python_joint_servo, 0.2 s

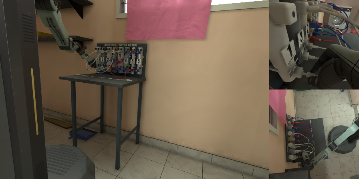R joints -24 58 40 -43 -98 134, 826 147 800, 50 -7 -86, -27 -96 -8, 1, tips 18 40 148, 22 67 150, 8 54 75, -13 52 67. Torso joints 455. Base. Camera -565 -648 887, 95 23 -20, 24 -97 5
arm.servo_j([-0.415, 1.012, 0.701, -0.750, -1.708, 2.346])
arm.gripper.move(0.001)
arm.move_thumb(0.018, 0.040, 0.148)
arm.move_index(0.022, 0.067, 0.150)
arm.move_middle(0.008, 0.054, 0.075)
arm.move_ring(-0.013, 0.052, 0.067)
torso.move(0.455)
base.move(0.000, 0.000, 0.000)

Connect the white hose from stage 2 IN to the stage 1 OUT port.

arm.servo_j([-0.413, 1.024, 0.676, -0.748, -1.696, 2.352])
arm.gripper.move(0.000)
arm.move_thumb(0.021, 0.059, 0.143)
arm.move_index(0.025, 0.047, 0.143)
